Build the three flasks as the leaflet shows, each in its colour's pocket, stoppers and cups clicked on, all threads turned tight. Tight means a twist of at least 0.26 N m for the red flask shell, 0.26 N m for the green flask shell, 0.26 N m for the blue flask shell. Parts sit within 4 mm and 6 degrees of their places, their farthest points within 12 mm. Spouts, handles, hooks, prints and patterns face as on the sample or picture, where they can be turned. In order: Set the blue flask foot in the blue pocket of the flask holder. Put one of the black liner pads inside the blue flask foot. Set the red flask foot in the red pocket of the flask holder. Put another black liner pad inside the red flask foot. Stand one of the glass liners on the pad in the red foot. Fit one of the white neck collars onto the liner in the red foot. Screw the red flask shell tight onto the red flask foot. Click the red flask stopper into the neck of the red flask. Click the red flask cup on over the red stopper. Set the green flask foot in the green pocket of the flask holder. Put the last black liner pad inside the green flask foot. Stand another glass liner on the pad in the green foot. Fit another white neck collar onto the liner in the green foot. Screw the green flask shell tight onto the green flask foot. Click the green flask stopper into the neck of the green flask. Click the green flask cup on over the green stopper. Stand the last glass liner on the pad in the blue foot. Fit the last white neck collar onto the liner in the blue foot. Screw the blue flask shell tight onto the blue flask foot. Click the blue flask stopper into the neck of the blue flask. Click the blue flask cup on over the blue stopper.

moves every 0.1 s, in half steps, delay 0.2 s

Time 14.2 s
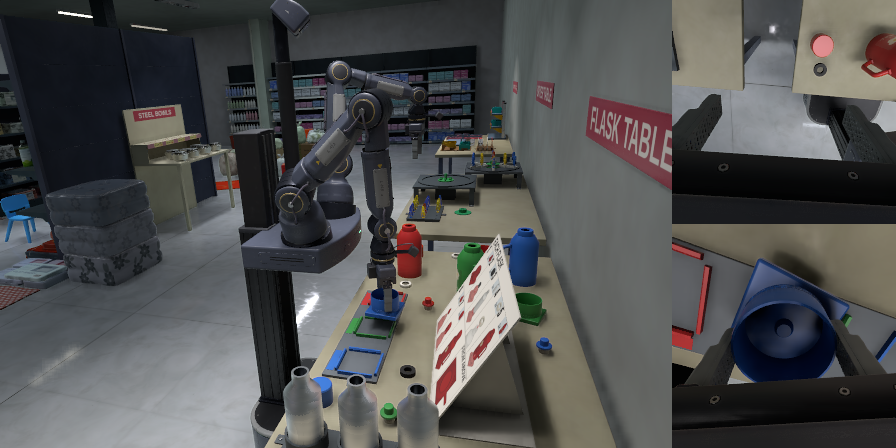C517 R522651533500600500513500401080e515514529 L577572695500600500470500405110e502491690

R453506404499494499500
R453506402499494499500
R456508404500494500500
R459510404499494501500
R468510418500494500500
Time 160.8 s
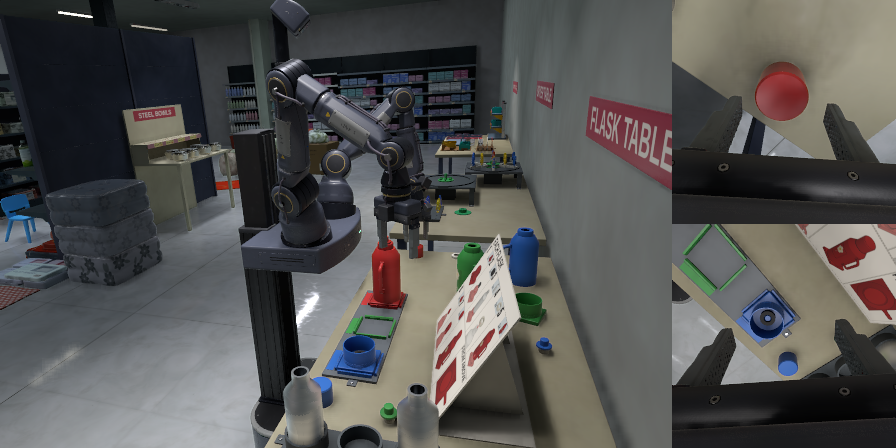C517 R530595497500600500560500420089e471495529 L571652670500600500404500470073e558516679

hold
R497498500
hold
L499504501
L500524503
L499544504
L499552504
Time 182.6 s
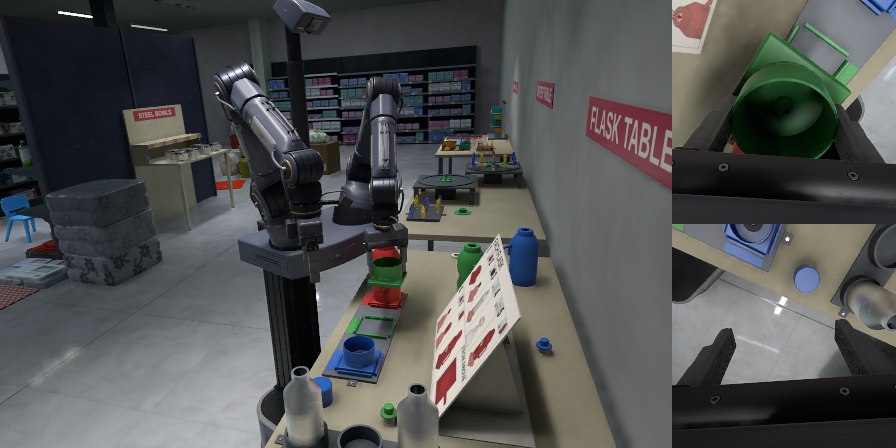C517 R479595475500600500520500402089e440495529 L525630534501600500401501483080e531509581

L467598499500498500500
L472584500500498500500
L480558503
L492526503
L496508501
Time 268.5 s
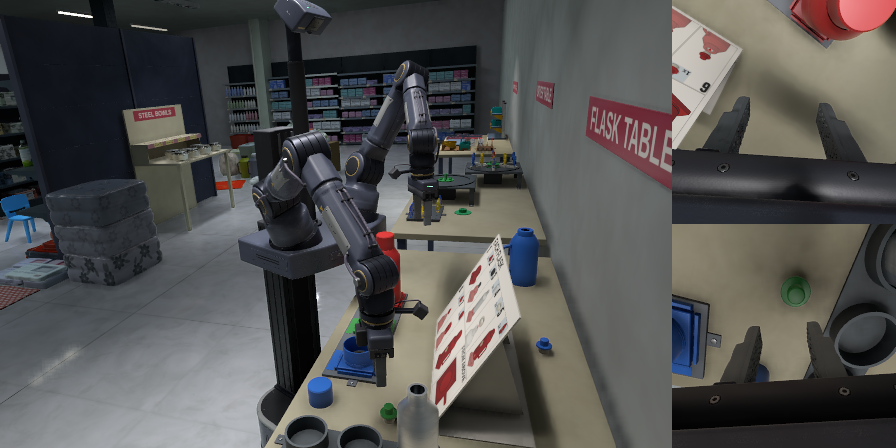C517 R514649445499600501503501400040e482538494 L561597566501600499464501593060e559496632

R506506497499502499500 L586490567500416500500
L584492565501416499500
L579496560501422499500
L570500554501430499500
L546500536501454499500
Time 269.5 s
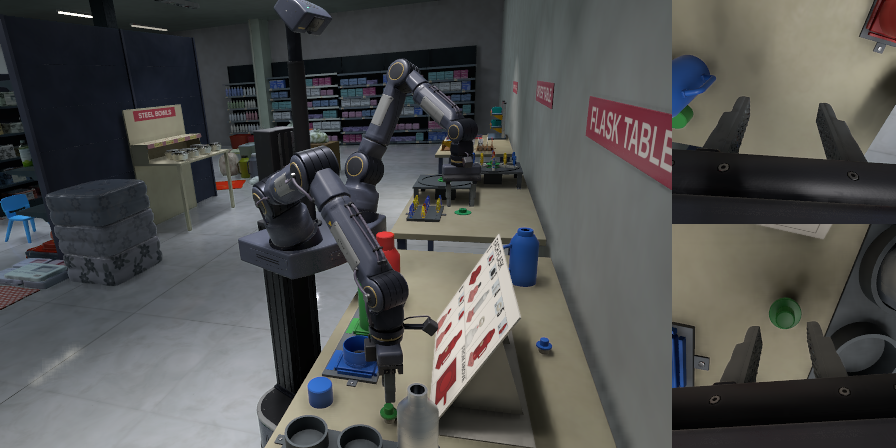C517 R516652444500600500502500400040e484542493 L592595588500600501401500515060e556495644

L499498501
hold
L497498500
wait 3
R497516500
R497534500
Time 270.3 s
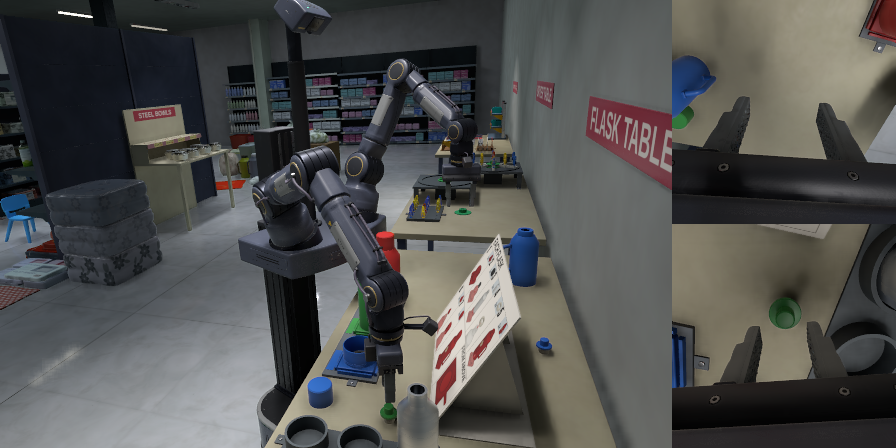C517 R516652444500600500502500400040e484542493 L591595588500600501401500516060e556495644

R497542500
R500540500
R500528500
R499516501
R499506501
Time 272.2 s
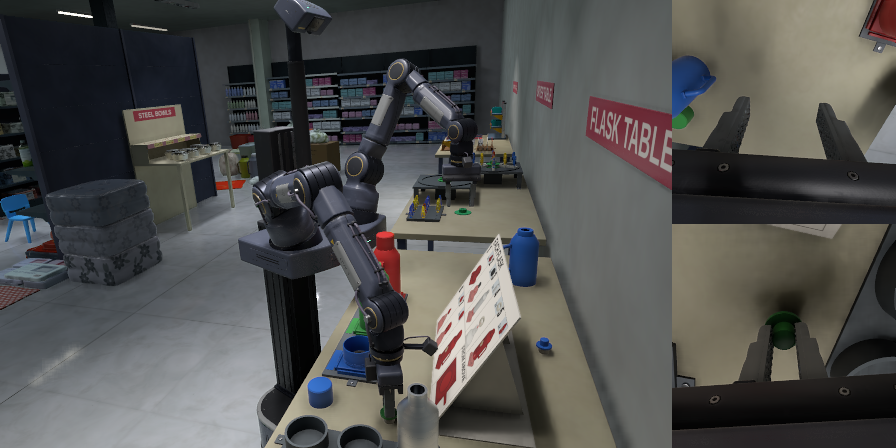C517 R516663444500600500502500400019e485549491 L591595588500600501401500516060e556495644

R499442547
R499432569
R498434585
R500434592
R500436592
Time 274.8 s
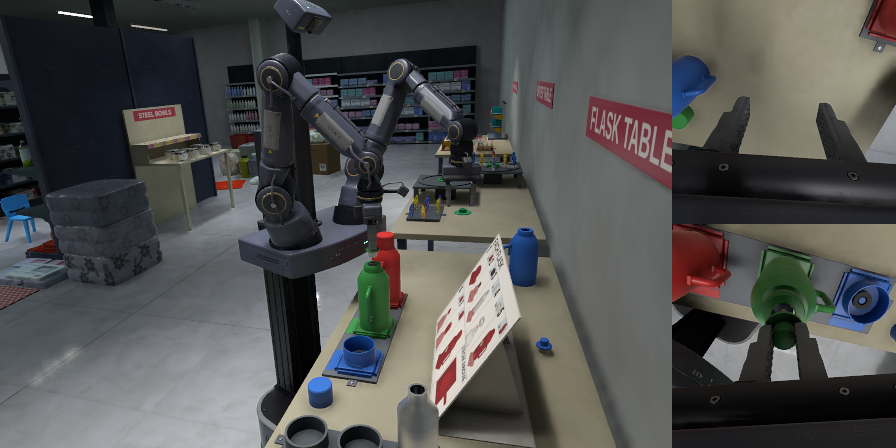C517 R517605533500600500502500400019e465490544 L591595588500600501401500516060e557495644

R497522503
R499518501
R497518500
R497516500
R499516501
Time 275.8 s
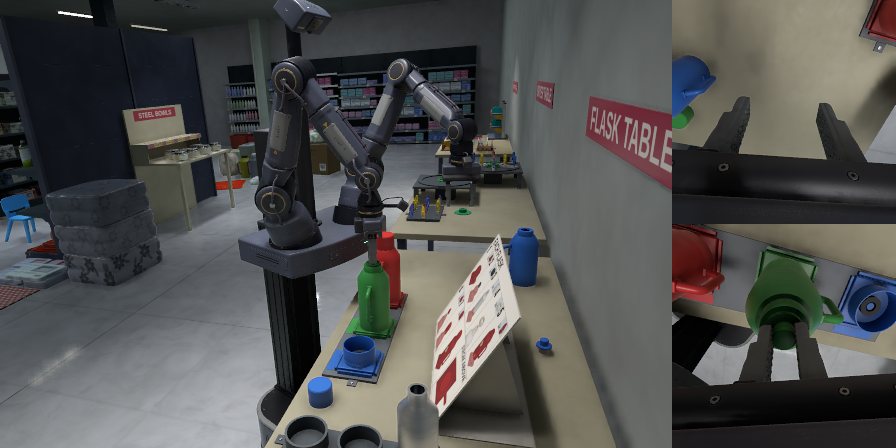C517 R517615533500600500502500400019e473492542 L591595588500600500401500516060e557495643

hold
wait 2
R499518501
R499510501 L500498497
R499504501
R499500501
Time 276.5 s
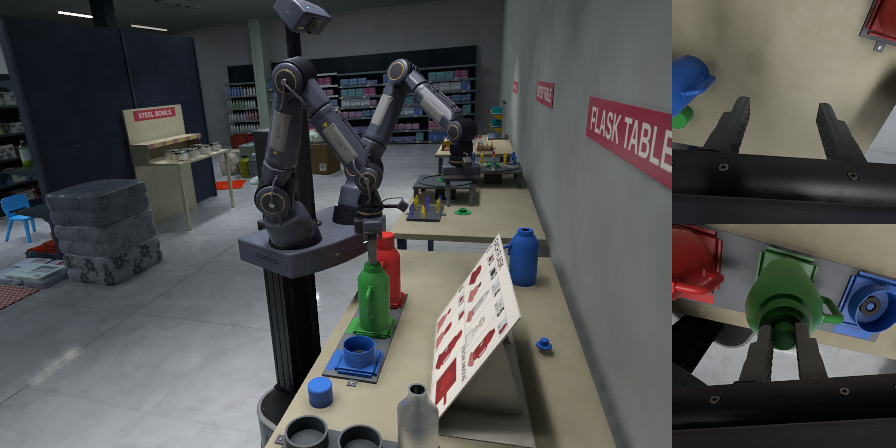C517 R517615533500600500502500400019e473493542 L591595588500600501401500516060e557495643

R499498501
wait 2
R499498501500500500540
R499498501500500500540
R499498501500500500540
R497498500500500500540
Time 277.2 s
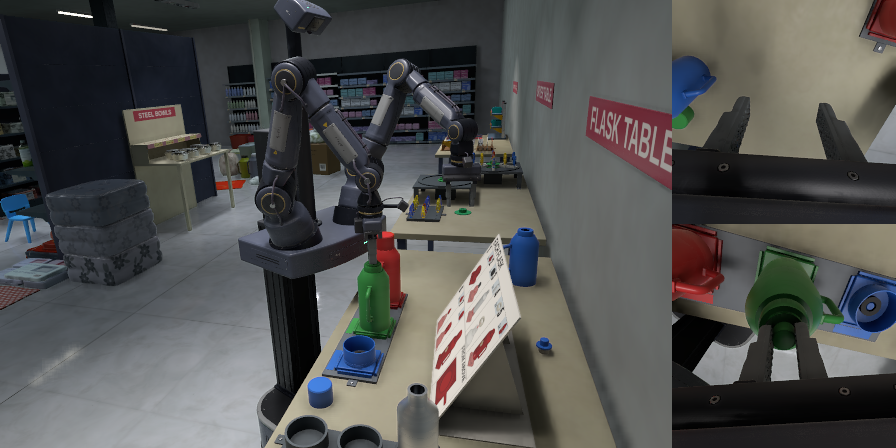C517 R517615533499600500502500400022e473492542 L591595588500600501401500516060e557495644

R497500500501500499540
R497500500501500499532
R499500501500500500500
hold
hold
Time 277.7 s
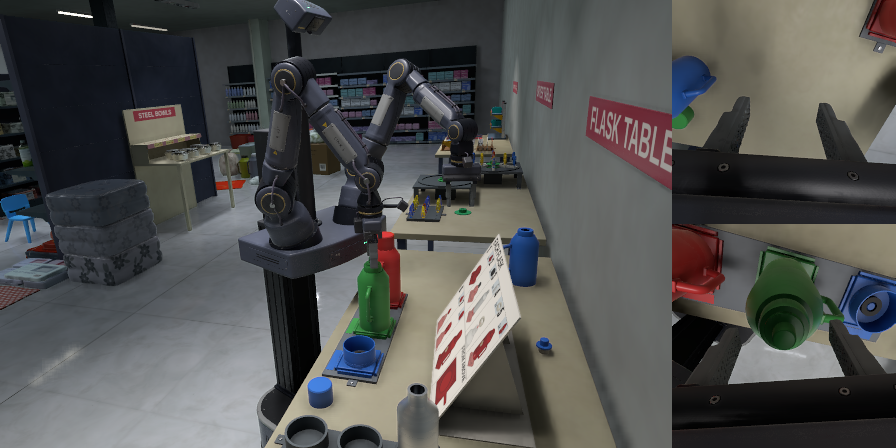C517 R517615533500600500502500400090e472492542 L591595588500600501401500516060e557495644

hold
R497492500 L504502504500498500514
R497480500 L516506510
R497458497 L537514522499496499500
R493440490 L560522533499494499500
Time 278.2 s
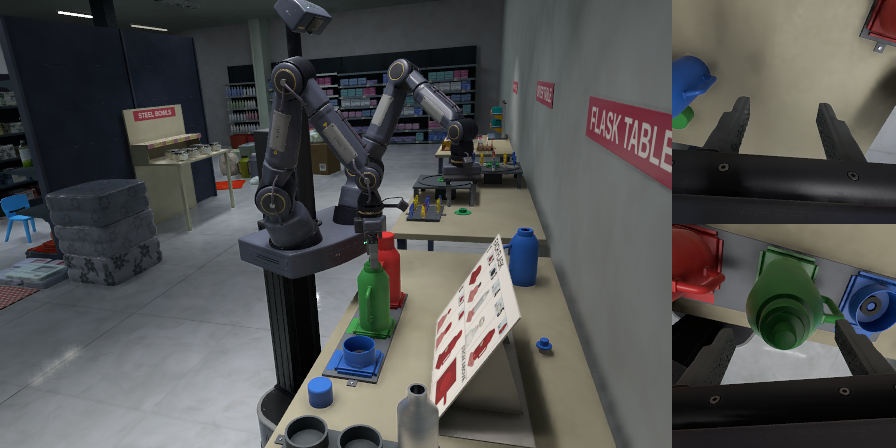C517 R517614533500600500502500400090e471492542 L593596588500600501401500515062e557495643

R481440471500496500500 L578530543500492500500
R470452445500494500500 L587534546500490500500
R461470426500492500500 L587534546501490499500
R452482414500490500500 L588534547501490499500
R449486412500490500500 L587534548500490500500
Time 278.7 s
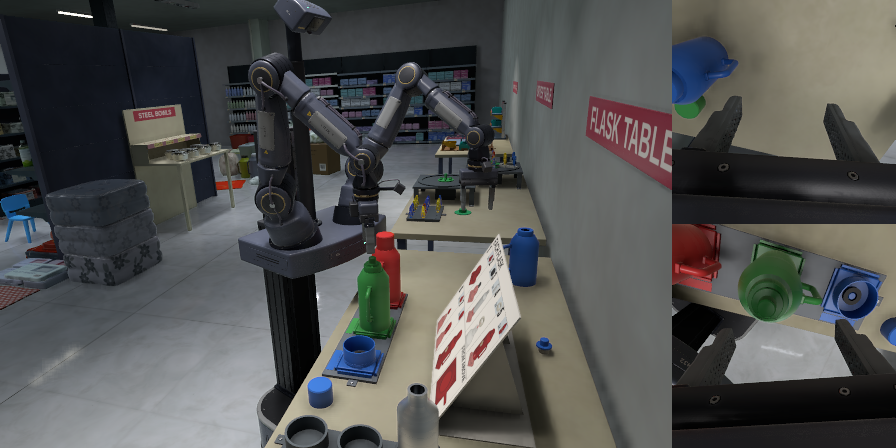C517 R512600524500600500505500400090e455490541 L612603598500600500400500508074e567500641

R451486410500490500500 L587534548499490499500
R449486409499490501500 L588534547500490497500
R451486410499490501500 L587536546500490497500
R454490416499492499500 L584544546500492500500
R461492428499492499500 L580554544500492500500
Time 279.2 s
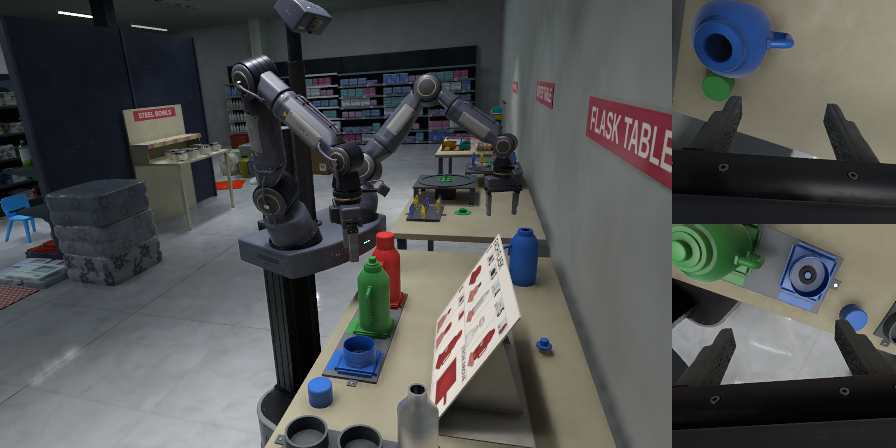C517 R499597500500600501515501401090e449491537 L637613611500600500400500499074e581512640

R474496452 L571566539499492499500
R486498478499498501500 L560574533500494497500
R491498492 L547586526500494497500
L536592518
L524592512500498500500
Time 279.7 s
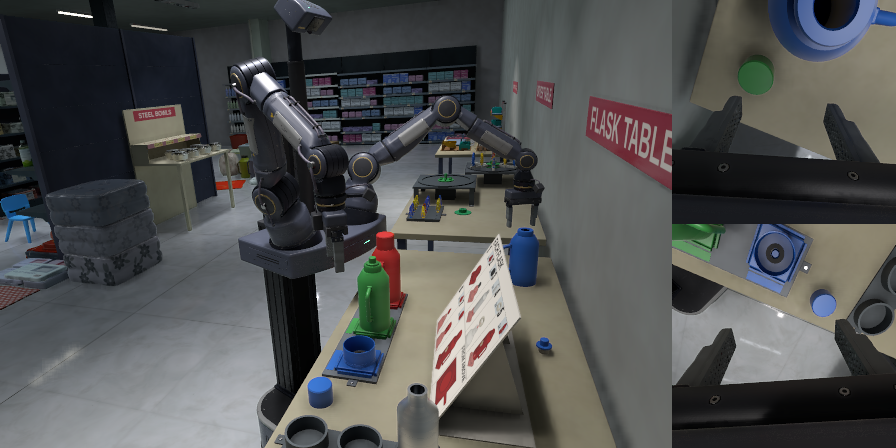C517 R492595486500600500519500402090e449492534 L657631621500600500400500492074e595532640

L517582508501498499500
R499500501 L509554506
L503528503
L500508500499500499500
hold
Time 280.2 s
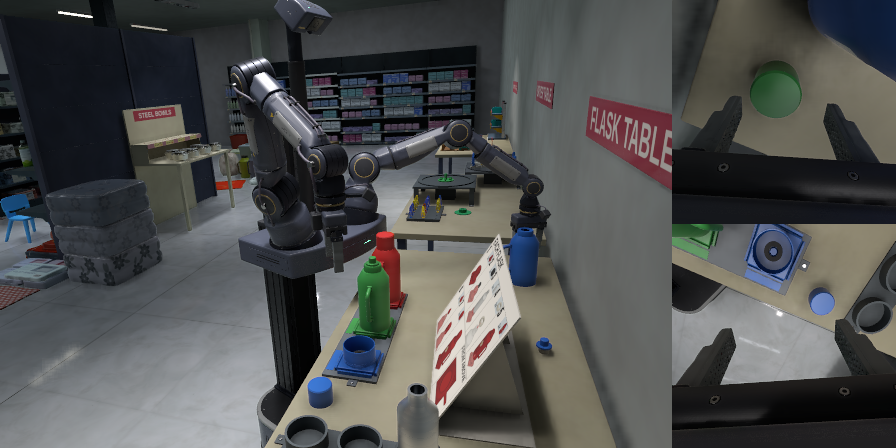C517 R492595486500600500519500402090e449492534 L663651624500600501401500490074e601547639

hold
hold
hold
L504520507
L509544511
L506556508
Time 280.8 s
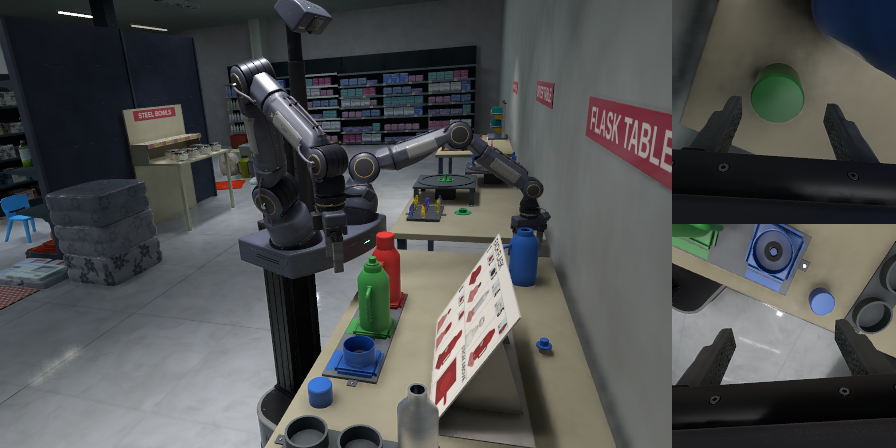C517 R492595486500600500519500402090e449492534 L663653625500600500401500490074e601549639

L501552501
L497540500
L499524501
L499508501
hold
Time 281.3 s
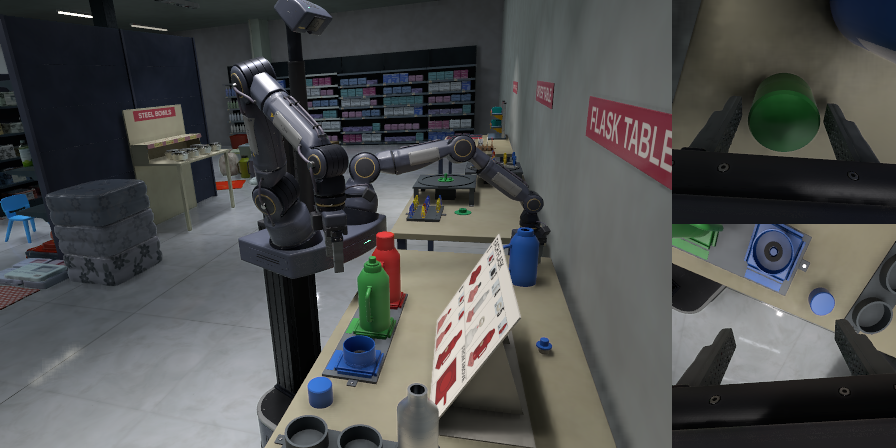C517 R492595486500600500519500402090e449492534 L664666625500600500401500490074e603559638

L497498500
hold
L497498500500500500474
hold
hold
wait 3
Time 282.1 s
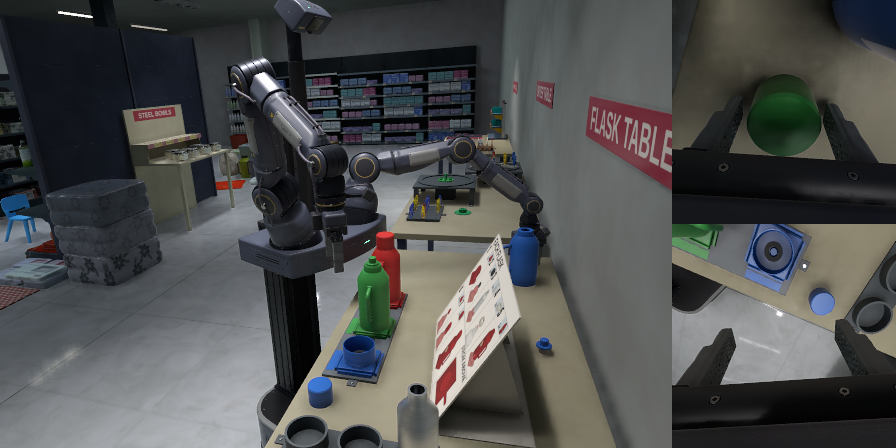C517 R492595486500600500519500402090e449492534 L664666625500600500401500490058e603560638

hold
hold
L499486501500500500490
L499476501
L497474500
L497478500
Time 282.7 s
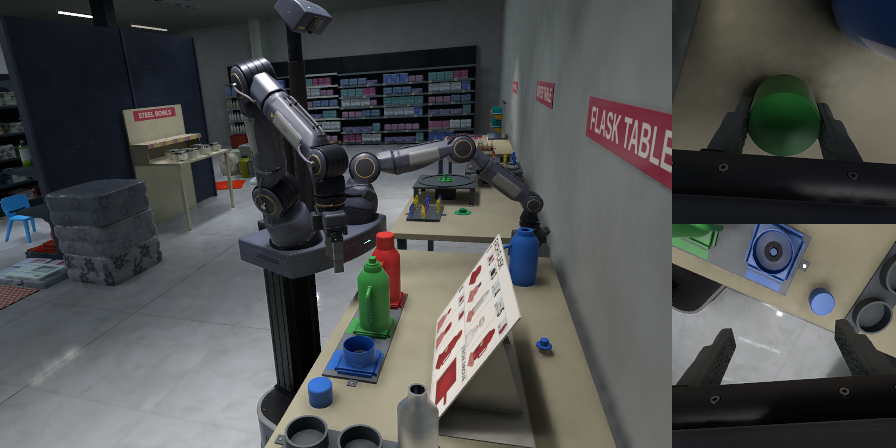C517 R492595486500600500519500402090e449492534 L664664626500600500401500490055e603558639

L500486500
hold
hold
L497498500
hold
hold
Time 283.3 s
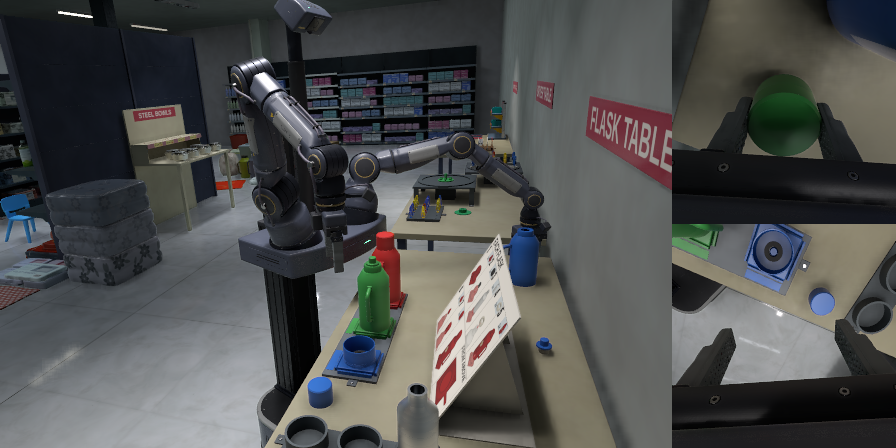C517 R492595486500600500519500402090e449492534 L664661625500600500401500490055e603556639

B500499501
B501493508
B503482522
B505469538
B506458551
B508450561
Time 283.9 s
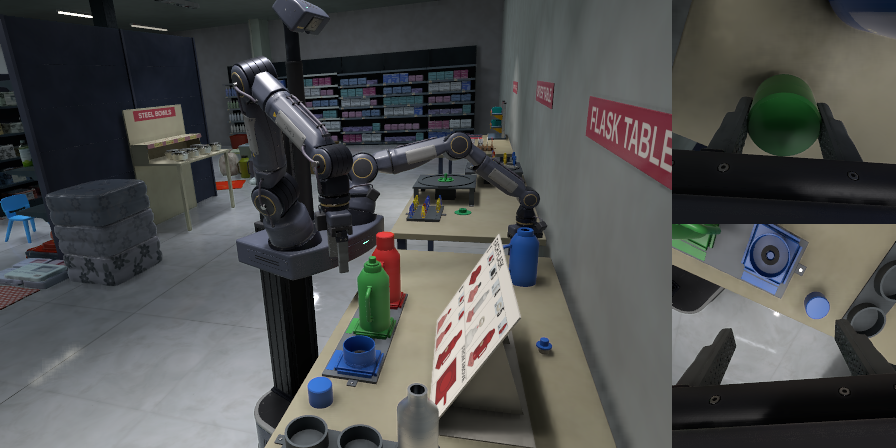C517 R496595482500600500525500403090e450492527 L659662632500600500401500483055e597555641

B510445567
B511444569
B510446568
B508452560
B507458551
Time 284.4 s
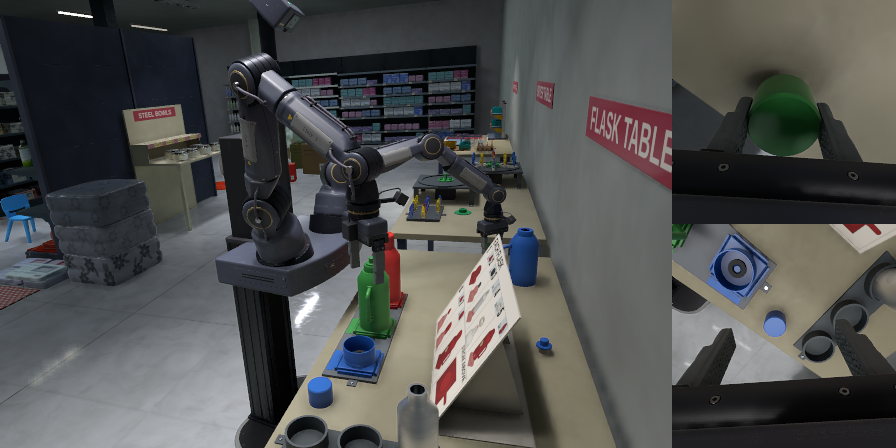C517 R513596464500600500548500413090e457492498 L634661650500600500408500460055e571556644

B505469539
B503481524
hold
hold
L494496497 B500500500
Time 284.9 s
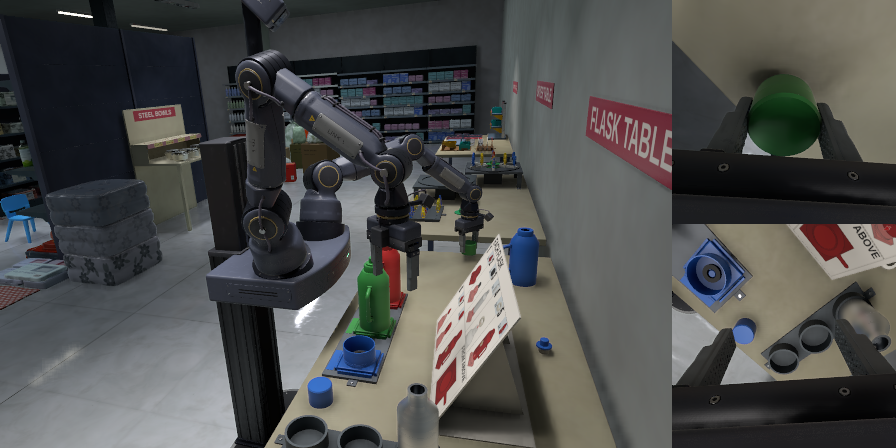C517 R522596458500600500559500419090e463492484 L620661657500600500414500449055e559555644

L487490487
L473474465
L457462447
L444454434
L438452429
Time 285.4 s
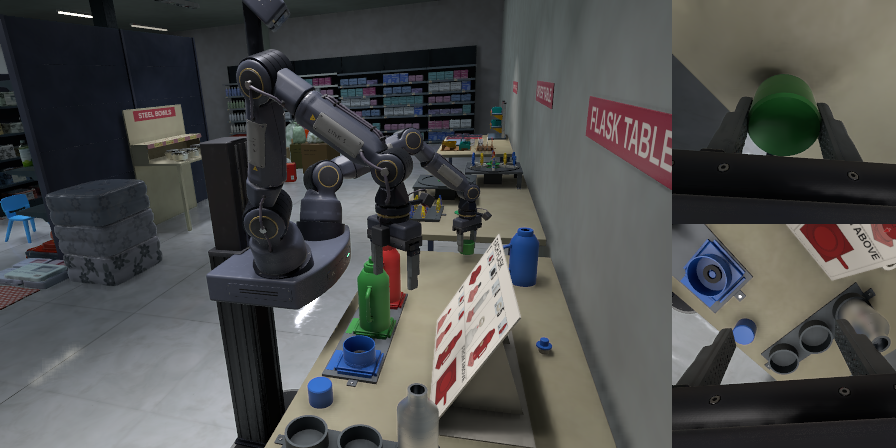C517 R523595458500600500559500419090e463492484 L614657651500600500414500449055e557545642

L437450424
L437452427
L435450426
L437450424
L438452429
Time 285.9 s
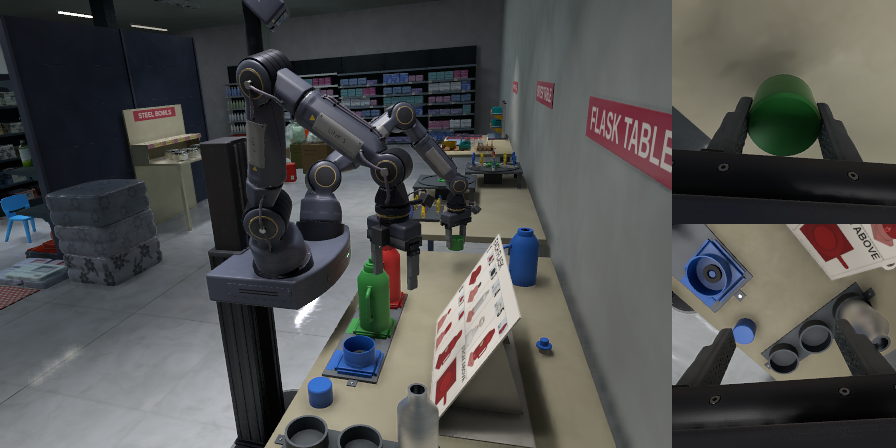C517 R523595458500600500559500419090e463492484 L597644631500600500414501449055e549523633

L438452429
L438452426
L438452426
L438452426
L438452429
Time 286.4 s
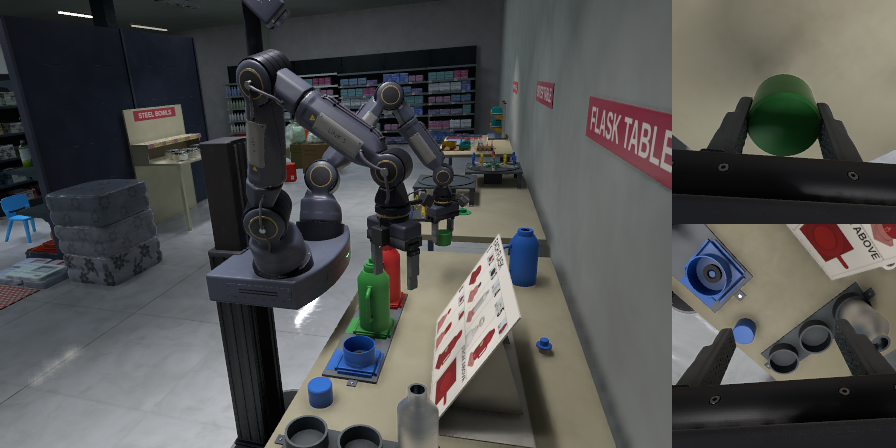C517 R523595458500600500559500419090e463492484 L581631611500600500414500448055e538508624

L438452429
L435452426
L437452427
L440452427
L440452427
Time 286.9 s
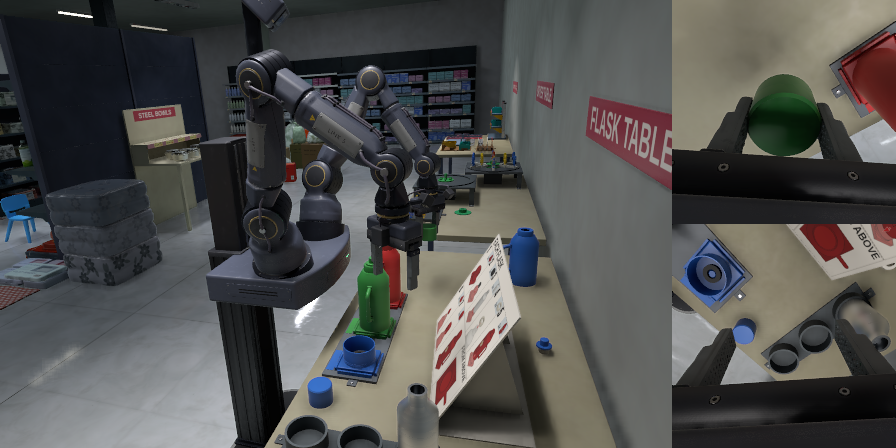C517 R522595458500600500559500419090e463492484 L564618591500600500414500448055e524497618

L437452427
L438456429500500500500
L437458424
L433470423
L433484423
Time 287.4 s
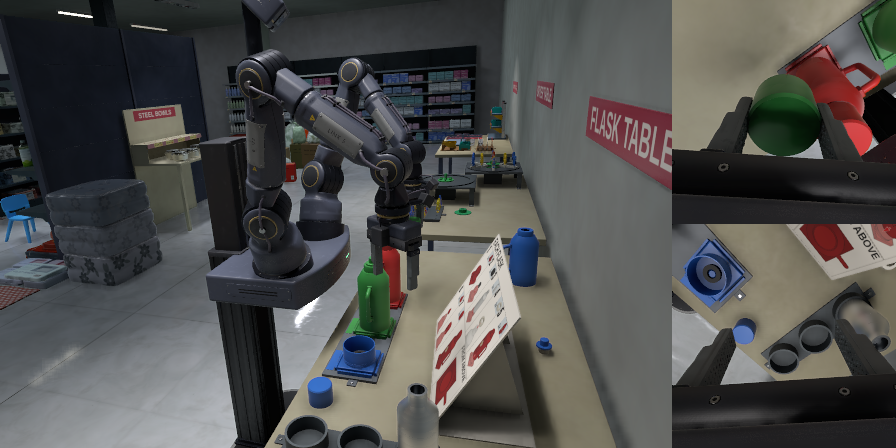C517 R522595458500600500559500419090e463492484 L547606570500600500414501448055e514492615

L431494419
L431500419
L432504420
L432504420
L437506427
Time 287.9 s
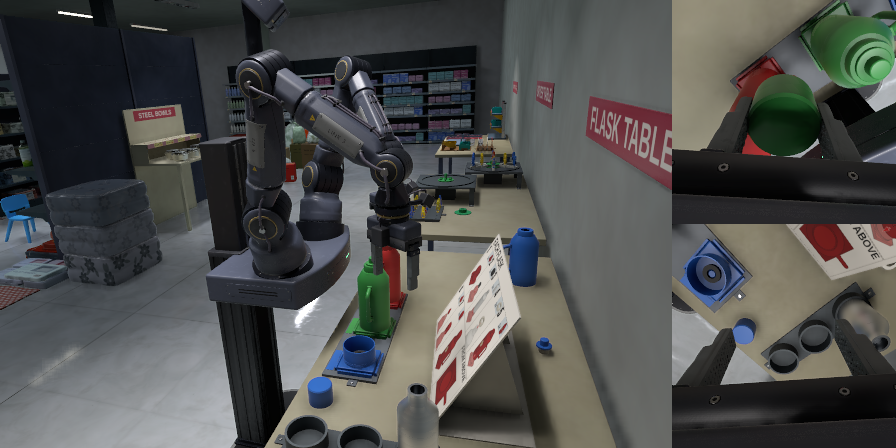C517 R522595458500600500559500419090e463492484 L529604548500600501414500448055e512491602

L444508437
L463504458
L480502478
L493502496
hold
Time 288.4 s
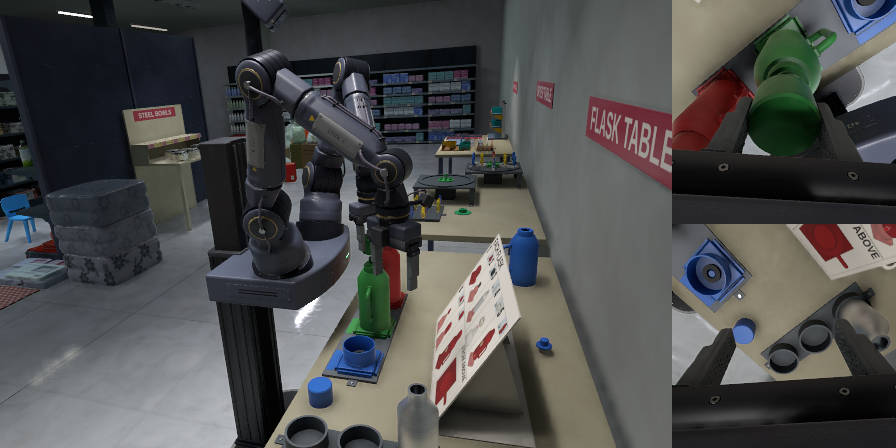C517 R522595458500600500559500419090e463492484 L516606534500600500414500448055e510493590

hold
L499498501
L499500501
L499512501
L499526504
L499532504
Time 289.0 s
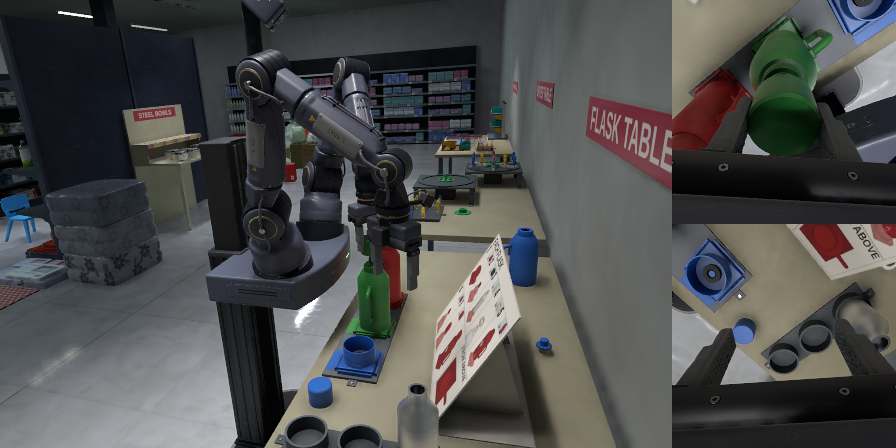C517 R522595458500600500559500419090e463492484 L516606533500600500414500448055e511493588

L497530503
L499524501
L499520501
L499518501
L497516503
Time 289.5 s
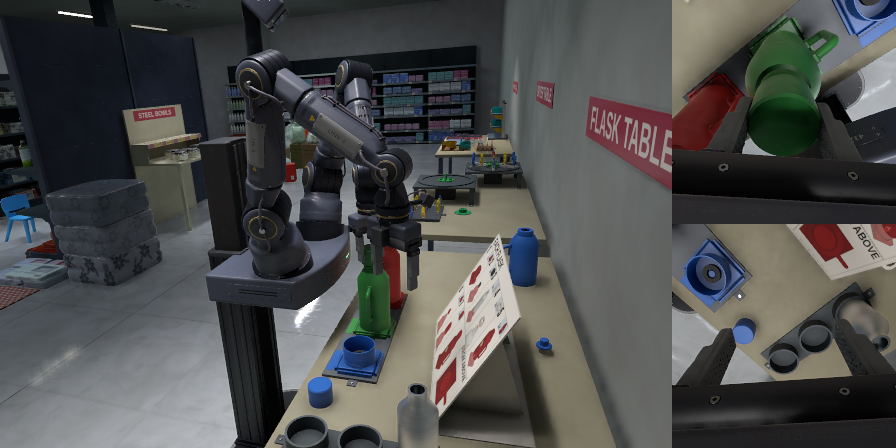C517 R522595458500600500559500419090e463492484 L516614534500600500414500448055e512495583

L497516503
L499516504
L500516503
L497516503
L497522503
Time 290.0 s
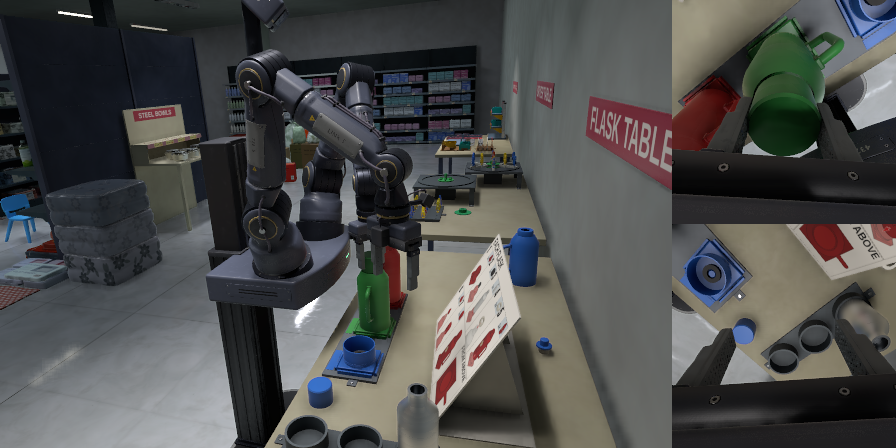C517 R522595458500600500559500419090e463492484 L516618534500600500414500448055e513497580

L497526503
L496526504
L496526504
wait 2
L496518504
L496510504
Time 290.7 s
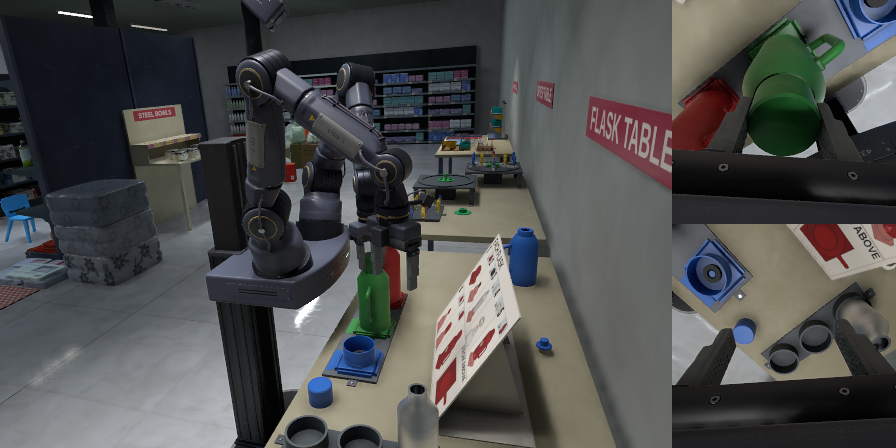C517 R522596458500600500559500419090e464492484 L517619533500600500414500448055e513497579

L496504504
L496498504
hold
L497498503
hold
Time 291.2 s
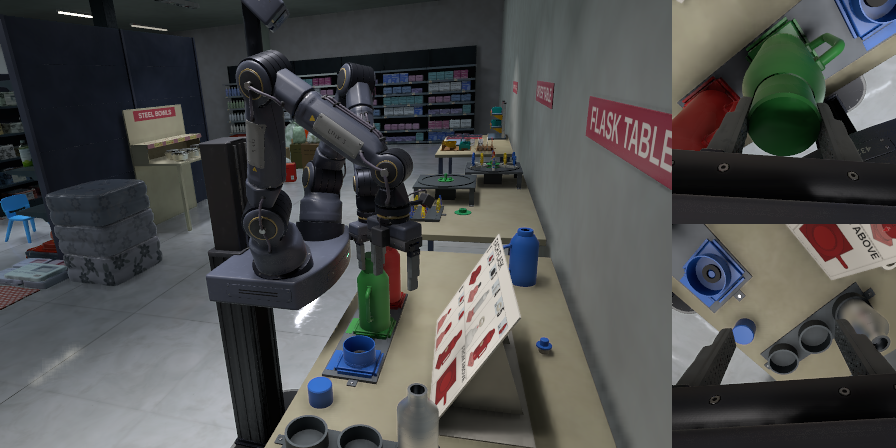C517 R522595458500600500559500419090e463492484 L516618534500600500414500448055e513497580

hold
L497498503501500501512
hold
hold
L499498501500502500500
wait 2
